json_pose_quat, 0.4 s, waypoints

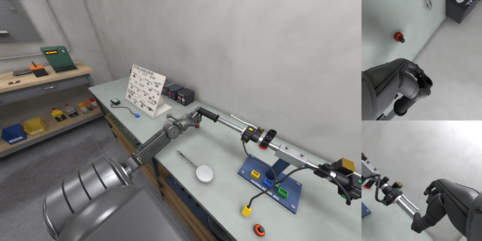R 491 -291 241, 62 16 -77, 74 19 64, 31, tips 12 9 91, 13 69 91, 5 36 62, -8 34 55, -18 32 50. L 582 358 168, 75 -20 63, -64 4 77, 26, tips 13 -20 104, 20 -58 105, 5 -59 105, -8 -36 47, -18 -35 43. Base. Head 43 40. Camera 114 58 551, 56 53 -64, 69 -73 0
{"right": {"position": [0.491, -0.291, 0.241], "rotation": [0.206, 0.575, 0.744, 0.270], "gripper": 0.031, "thumb": [0.012, 0.009, 0.091], "index": [0.013, 0.069, 0.091], "middle": [0.005, 0.036, 0.062], "ring": [-0.008, 0.034, 0.055], "little": [-0.018, 0.032, 0.050]}, "left": {"position": [0.582, 0.358, 0.168], "rotation": [0.680, 0.356, 0.240, 0.594], "gripper": 0.026, "thumb": [0.013, -0.020, 0.104], "index": [0.020, -0.058, 0.105], "middle": [0.005, -0.059, 0.105], "ring": [-0.008, -0.036, 0.047], "little": [-0.018, -0.035, 0.043]}, "base": [0.000, 0.000, 0.000], "head": [0.758, 0.695]}

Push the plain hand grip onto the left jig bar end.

{"right": {"position": [0.491, -0.290, 0.241], "thumb": [0.013, 0.009, 0.091], "index": [0.013, 0.070, 0.091], "little": [-0.018, 0.032, 0.049]}, "left": {"position": [0.582, 0.346, 0.169], "rotation": [0.674, 0.355, 0.243, 0.600], "gripper": 0.011, "thumb": [0.016, -0.051, 0.092], "index": [0.018, -0.043, 0.100], "middle": [0.005, -0.043, 0.099], "ring": [-0.008, -0.037, 0.047]}}
